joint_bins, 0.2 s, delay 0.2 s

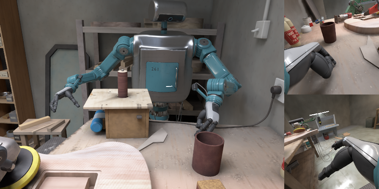R joints -24 36 37 111 69 -31 41, 439 -491 851, 65 52 -56, 66 -74 8, 96, tips 15 -12 123, 21 106 124, 4 106 125. L joints 59 27 -43 83 38 -59 59, 671 131 862, 11 -50 -86, -98 -21 0, 0, tips 21 -44 80, 17 -47 124, 6 -44 74. Torso joints 241. Camera 1365 -36 1247, -95 -7 -32, -8 100 2

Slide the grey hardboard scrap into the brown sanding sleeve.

128 128 128 128 128 128 128 255 128 128 128 128 128 128 128 128 128 132 120 127 128 126 123 131 0 128 128 128 127 127 128 128 128 128 128
